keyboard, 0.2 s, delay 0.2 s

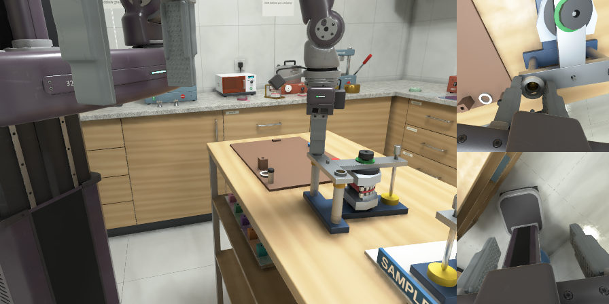R -70 22 255, 0 100 0, -44 0 -90, 94. L 179 197 600, 0 100 0, -27 0 -96, 30. Base. Camera 1187, -1 33 95, 100 3 0

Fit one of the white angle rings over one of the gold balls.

L> f4 x30
